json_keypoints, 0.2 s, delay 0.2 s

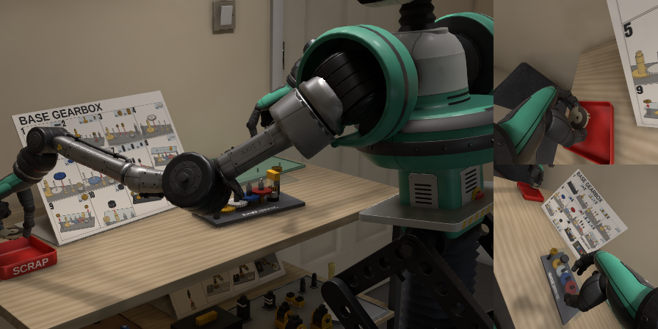R 424 -47 191, 0 0 -100, 91 41 0, 46, tips 15 16 124, 24 77 125, 6 77 125, -10 40 66, -21 39 60. L 656 485 69, -1 0 -100, -87 -49 0, 43, tips 15 -17 124, 24 -76 126, 6 -76 125, -10 -42 56, -22 -42 51. Base. Camera -548 1142 580, 63 -72 -28, -75 -66 0
{"right": {"points": [424.1, -47.8, 311.2, 393.7, -60.9, 191.3, 453.5, -33.6, 191.1], "thumb": [15.1, 16.5, 124.4], "index": [23.6, 77.3, 125.4], "middle": [6.0, 77.2, 125.0], "ring": [-9.8, 40.3, 66.0], "little": [-20.9, 38.7, 59.7]}, "left": {"points": [656.3, 484.7, 189.4, 628.1, 469.3, 69.5, 683.3, 500.6, 69.3], "thumb": [15.2, -17.3, 124.2], "index": [23.7, -75.6, 125.7], "middle": [6.4, -75.8, 125.2], "ring": [-10.4, -42.1, 56.1], "little": [-21.9, -41.8, 50.8]}, "base": [0.0, 0.0, 0.000]}

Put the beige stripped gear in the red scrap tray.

{"right": {"points": [424.4, -47.0, 310.9, 393.9, -60.2, 191.1, 453.7, -32.9, 190.8], "thumb": [14.9, 16.6, 124.4], "middle": [5.9, 76.8, 125.2], "ring": [-9.8, 40.4, 65.9], "little": [-20.6, 38.6, 59.8]}, "left": {"points": [646.2, 484.6, 156.0, 624.3, 472.8, 36.2, 666.5, 496.8, 35.9], "thumb": [17.2, -34.3, 121.2], "index": [22.6, -66.3, 124.3], "middle": [6.3, -66.4, 123.0], "ring": [-10.6, -42.3, 56.0], "little": [-21.5, -41.8, 50.7]}, "base": [-0.1, -0.2, 0.000]}
